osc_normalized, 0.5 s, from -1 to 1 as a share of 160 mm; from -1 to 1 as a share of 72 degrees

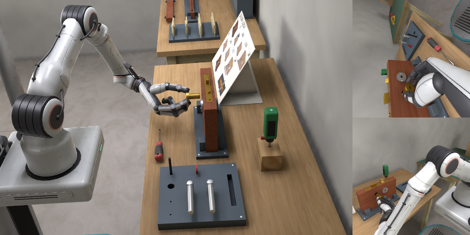R 475 398 153, 99 -8 11, 0 -80 -60, 26, tips 21 43 176, 34 90 178, 8 91 178, -14 61 80, -31 59 72. Base. Camera 504 -978 1021, -4 82 -57, 100 0 -8

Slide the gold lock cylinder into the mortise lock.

[0.033, 0.010, 0.005, -0.006, -0.029, -0.011, 0.84, 0.000, 0.000, 0.000, 0.000, 0.000, 0.000, 0.000, 0.000, 0.000, 0.000, 0.000, 0.000, 0.000, 0.000, 0.000, 0.000, 0.000, 0.000]
